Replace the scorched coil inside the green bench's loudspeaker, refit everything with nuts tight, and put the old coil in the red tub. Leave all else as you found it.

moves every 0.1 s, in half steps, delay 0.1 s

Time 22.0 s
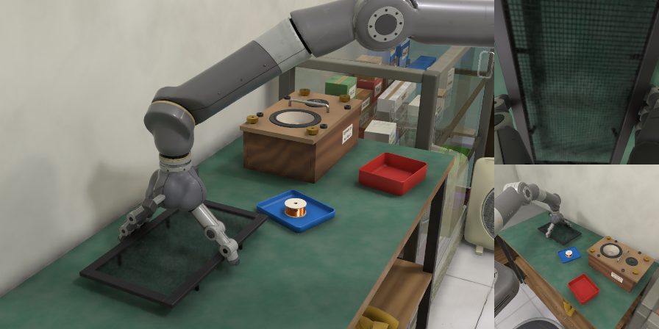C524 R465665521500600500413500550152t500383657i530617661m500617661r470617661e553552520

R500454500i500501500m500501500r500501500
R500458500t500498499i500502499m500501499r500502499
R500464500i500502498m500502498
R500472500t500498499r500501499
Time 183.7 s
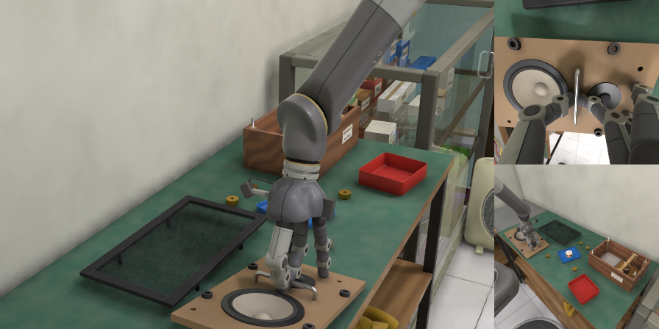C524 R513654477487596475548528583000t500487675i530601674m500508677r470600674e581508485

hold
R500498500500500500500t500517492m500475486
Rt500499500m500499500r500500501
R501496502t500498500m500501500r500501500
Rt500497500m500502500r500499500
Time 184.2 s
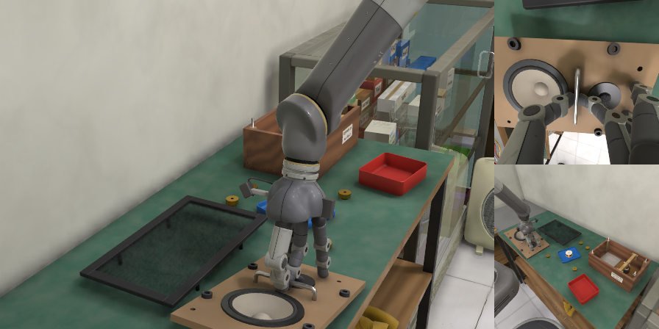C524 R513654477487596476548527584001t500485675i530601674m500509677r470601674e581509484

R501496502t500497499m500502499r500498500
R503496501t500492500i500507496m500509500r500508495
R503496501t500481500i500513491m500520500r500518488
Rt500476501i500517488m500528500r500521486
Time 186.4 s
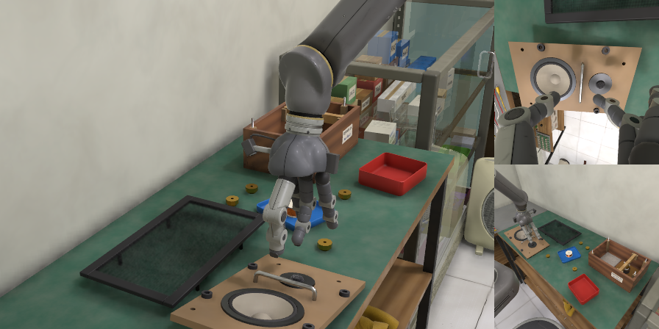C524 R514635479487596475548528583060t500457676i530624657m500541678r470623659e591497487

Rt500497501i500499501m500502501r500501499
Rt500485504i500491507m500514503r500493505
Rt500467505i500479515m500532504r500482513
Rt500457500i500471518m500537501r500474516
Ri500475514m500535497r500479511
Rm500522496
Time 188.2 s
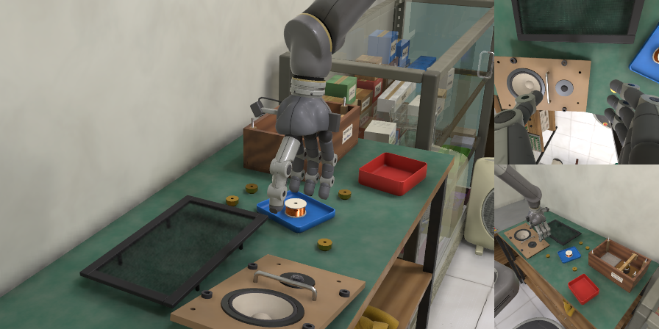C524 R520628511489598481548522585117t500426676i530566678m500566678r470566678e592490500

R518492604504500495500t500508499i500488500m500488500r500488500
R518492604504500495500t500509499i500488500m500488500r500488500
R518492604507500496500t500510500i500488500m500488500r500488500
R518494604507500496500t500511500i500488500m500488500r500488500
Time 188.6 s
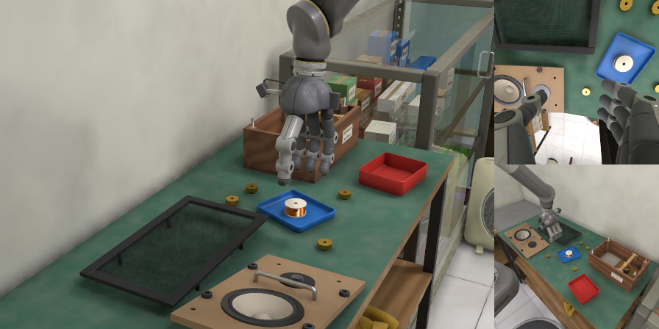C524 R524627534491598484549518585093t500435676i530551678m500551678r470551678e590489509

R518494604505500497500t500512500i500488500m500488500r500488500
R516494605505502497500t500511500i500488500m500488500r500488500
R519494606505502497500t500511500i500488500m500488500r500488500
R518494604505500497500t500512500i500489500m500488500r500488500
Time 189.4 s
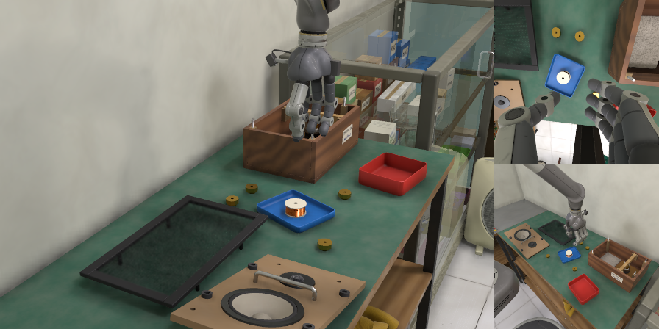C524 R532624581496600492550510586045t500459676i530528678m500528678r470528678e583492528

R518494604505502497500t500504499i500497499m500497499r500497499
R518494604505500497500t500513496i500492498m500492498r500492498
R516496605506500499500t500503500i500499500m500499500r500499500
R518498604508500498500t500512497i500496499m500495499r500496499
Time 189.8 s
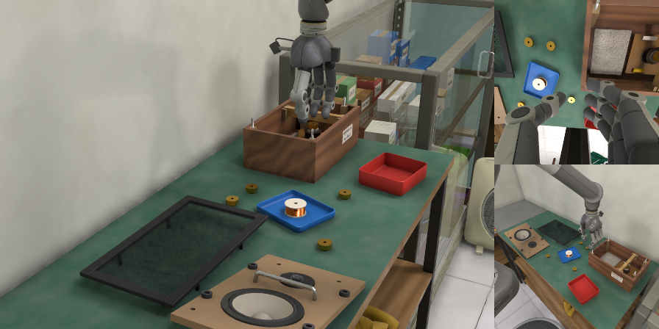C524 R536622604498600495550505586031t500469675i530524677m500524677r470524677e579497538

R518500604507500496500t500499502i500504501m500504501r500504501
R517502602505502497500
R518506604506502499500
R518508604508500498500
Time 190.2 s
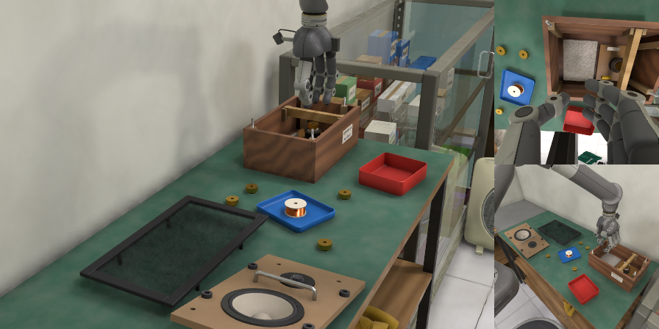C524 R539622627500600499551501586025t500475675i530524677m500523678r470524677e577504551

R517514602507500496500
R516524596507500496500
R515534583506500499500
R510536561506500499500
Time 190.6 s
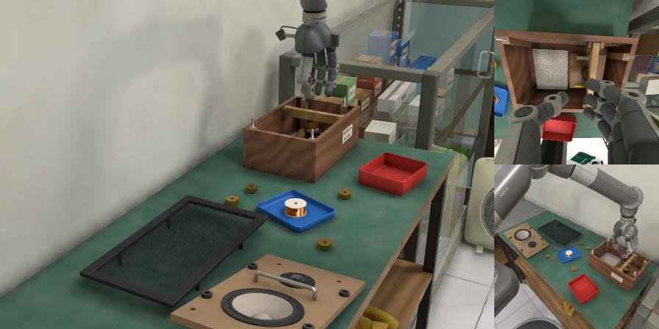C524 R543626650503600503551495586029t500473676i530525678m500525678r470525678e575514565

R504534532
R499526512504500500500
hold
R502502499
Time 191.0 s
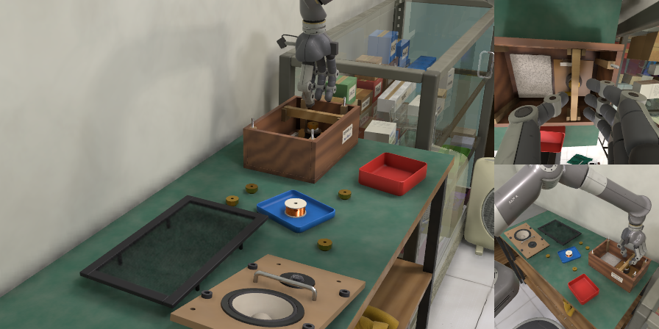C524 R545633659504600506551493586029t500473676i530525678m500525678r470525678e574522571

hold
hold
hold
hold
hold
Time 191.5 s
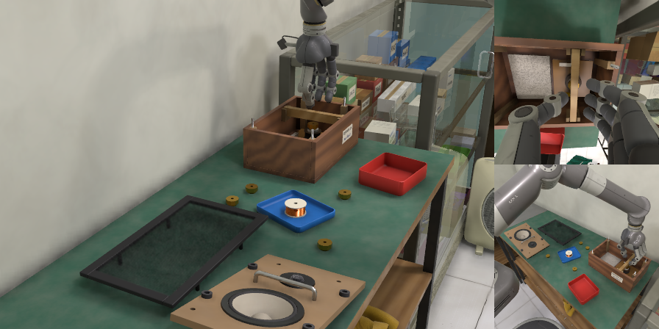C524 R545633659504600507551492586029t500473676i530525678m500525678r470525678e574521571

R499518498
R498536496
R499540498
R500530500
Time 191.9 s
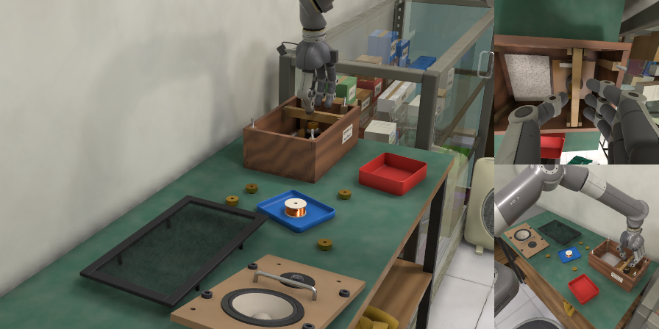C524 R544638658504600507551492586029t500473676i530525678m500525678r470525678e573523571

R502524499
R502520499
R500512500
hold
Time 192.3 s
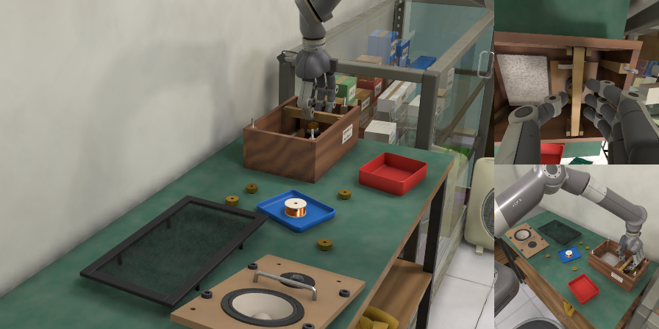C524 R545644658504600507551492586029t500473676i530525678m500525678r470525678e573526573

hold
Rt500505500i500497500m500496500r500497500
Rt500511500i500489500m500489500r500489500
Rt500505499i500498500m500498500r500498500
Rt500503500i500499500m500498500r500498500
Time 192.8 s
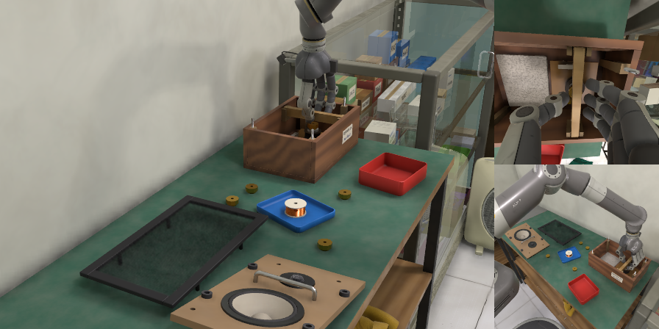C524 R545644658504600507551492586022t500476676i530522678m500522678r470522678e572527573

Rt500504500i500496500m500496500r500495500
Ri500496500m500495500r500495500
Rt500504500i500496500m500495500r500495500
Rt500503498i500499499m500498499r500499499
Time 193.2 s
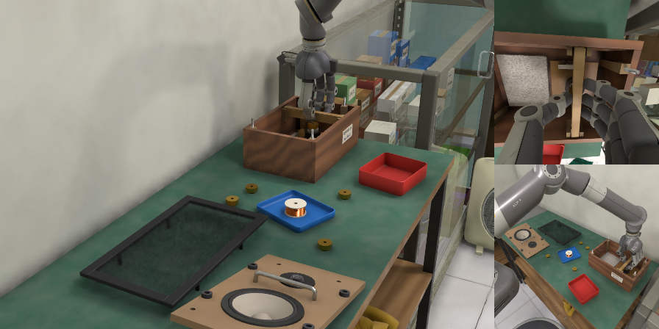C524 R545644658504600507551492586013t500481676i530518678m500517678r470517678e572527573

Rt500510496i500496499m500495498r500495498
Rt500517492i500492497m500492496r500492496
R500498500t500519491i500491497m500490496r500490496
R500490500
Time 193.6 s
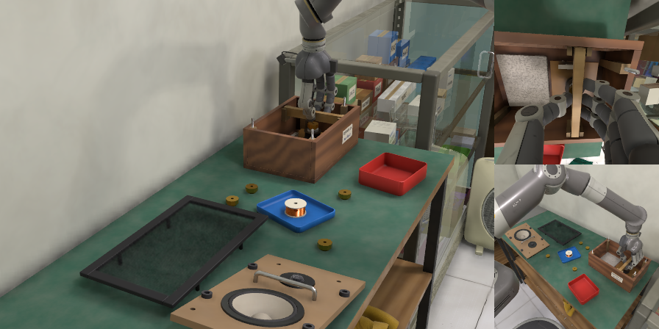C524 R545644658504600507551492586011t500482675i530517678m500516678r470516678e572527573

R500482500
R500478500t500518493
R500476500
R500476500
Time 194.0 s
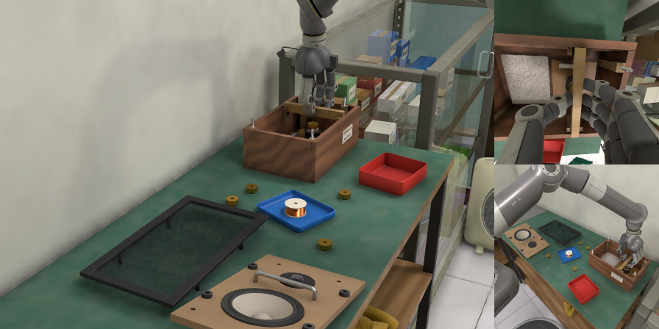C524 R545640658504600507551492586010t500483675i530517678m500516678r470516677e573525572

R500474500
R500474500
R500474500
hold
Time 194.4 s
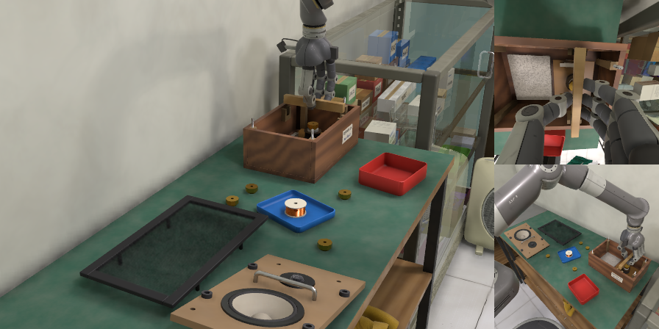C524 R544634658504600507551492586010t500483675i530517678m500516678r470516677e574522571

R500496500
R500500500
hold
R505498497
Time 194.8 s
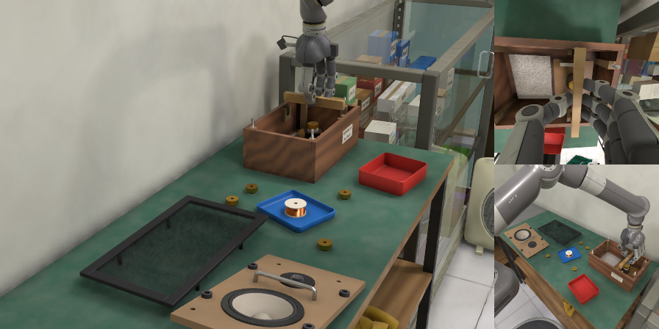C524 R545633658504600507551492586010t500483675i530517678m500516678r470516677e574521571

R530490488e504480486
R556484477500498500500
R578484467
R592490464
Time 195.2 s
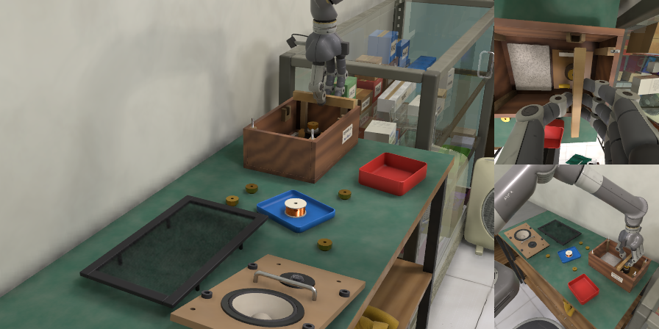C524 R553631655504600507550492586010t500483675i530517678m500516678r470516677e576516568

R595496462
R595500460497500499500
R595506460
R594514463
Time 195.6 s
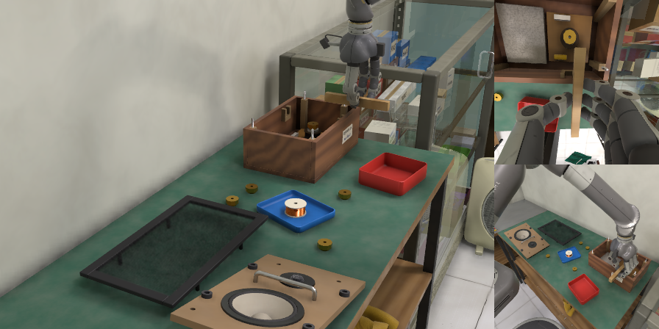C524 R574631646503600507550493586010t500483675i530517678m500516678r470516677e583503564

R586530465
R576550468500498500500
R562570476
R545584482
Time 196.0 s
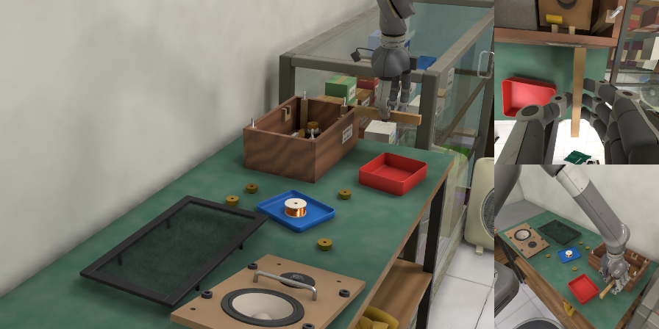C524 R592639639503600507549493587010t500483675i530517678m500516678r470516677e590498566

R526588488
R511582494
R504566498
R502548499
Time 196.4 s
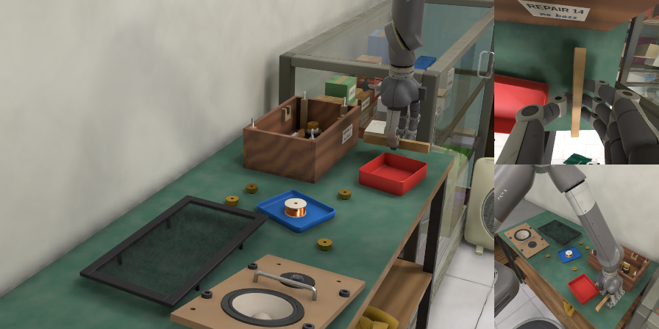C524 R597658637503600506549493587010t500483675i530517678m500516678r470516677e590506576

R500532500
R500520500
hold
hold
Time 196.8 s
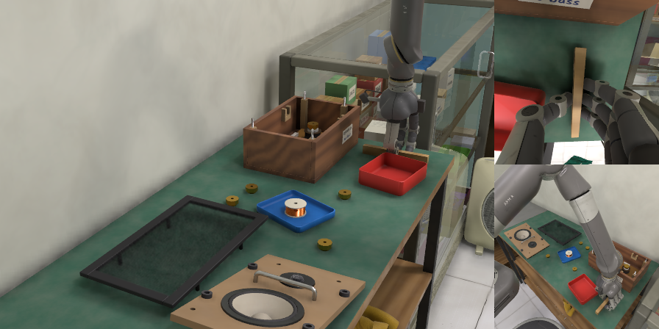C524 R597664637503600506549493587010t500483675i530517678m500517678r470516677e589511581

R500502500
hold
Rt500513495i500493498m500492498r500493498
Rt500504498i500498499m500497499r500498499
Rt500499500i500501500m500501500r500501500
Rt500498500i500502500m500502500r500502500
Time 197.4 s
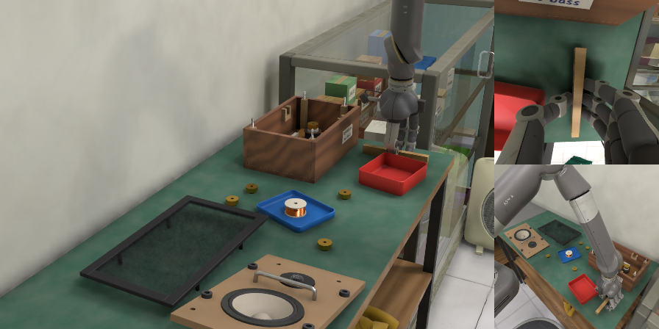C524 R597664637503600506549493587011t500483675i530518678m500517678r470517678e589511581

Rt500496500i500503500m500503500r500503500
Rt500495500i500504499m500504499r500503499
Rt500489501i500507500m500507500r500507500
Rt500488501i500505500m500505500r500505500
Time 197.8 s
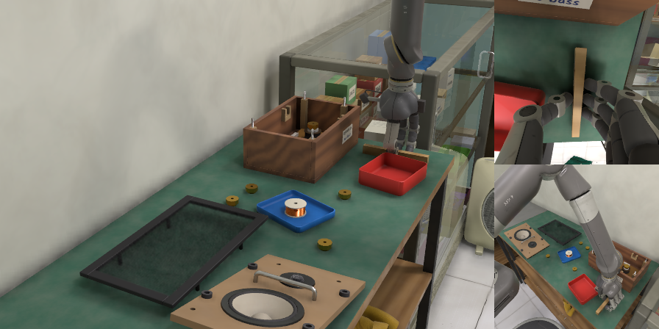C524 R597664637503600507549493587017t500480675i530521678m500521678r470521677e589511581

Rt500488501
Rt500490501
Rt500492501
Rt500493502
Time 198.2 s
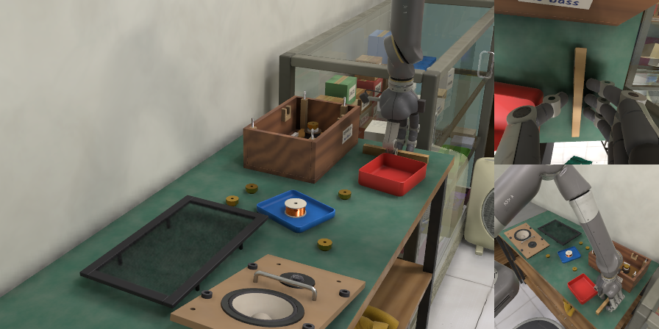C524 R597664637503600507549493587030t500472675i530525678m500525678r470525678e589511581

hold
Rt500495502
Rt500496502
R499498498t500495502i500502500m500502500r500502500
R499478498
R500452500500504500500m500502500
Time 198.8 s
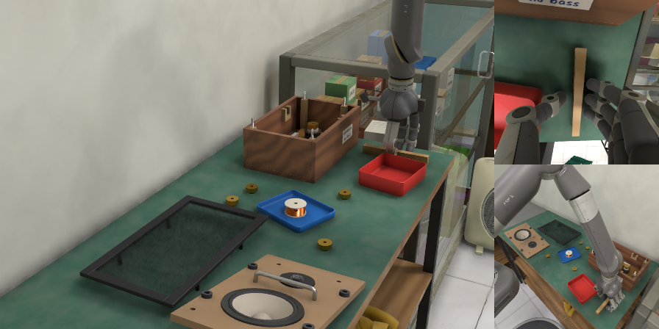C524 R597663637503600506549493587035t500467677i530526678m500526678r470526678e589511581

R496428502500522500500t500502499r500501500
R489416506500546500500t500504499
R472414511500564500500
R456416519497572499500
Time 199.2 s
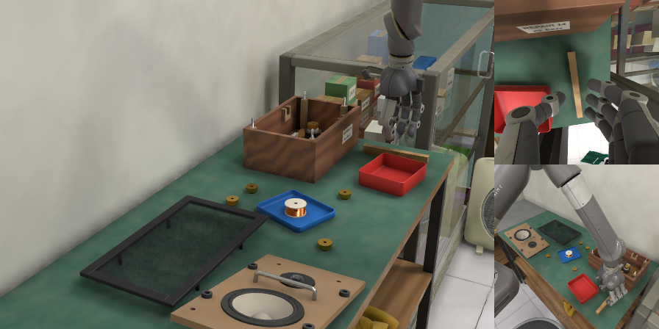C524 R595647637504600506568493573036t500468676i530527678m500527678r470527678e588504571

R439428526497576499500
R426442531499576498500
R414458535500572500500t500501500
R409470538500568500500
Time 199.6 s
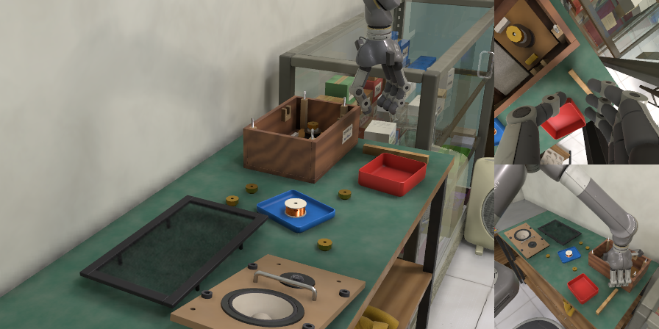C524 R581632643506600502597494525035t500469676i530527678m500527678r470527678e578507560

R406478541500564500500
R406486541501562502500
R407494539501566502500
R409502538499570503500
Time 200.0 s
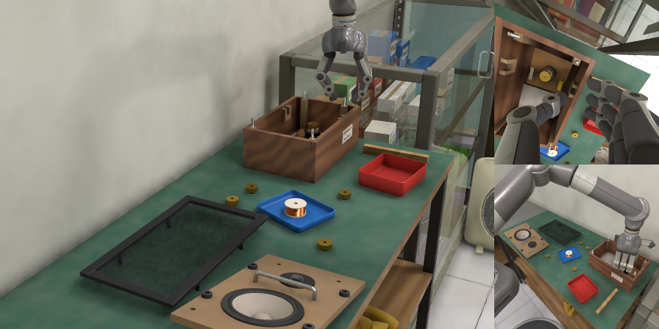C524 R561628652506600499597494476034t500470676i530527678m500527678r470527678e570520561

R421516534499568503500
R437530527501564502500
R463536515501550502500
R484532509502532504500
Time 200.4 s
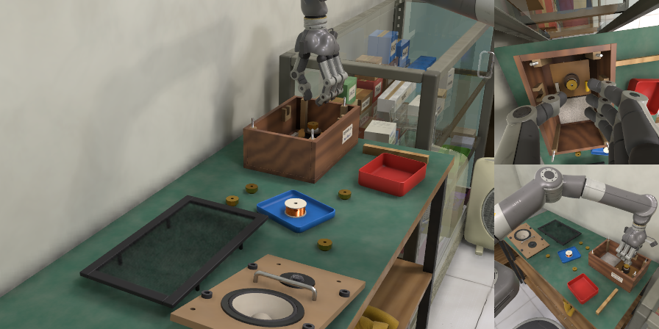C524 R545632658505600496573493432034t500470676i530527678m500527678r470527678e566537568

R497518504502514504500
R500506500501504502500
hold
hold
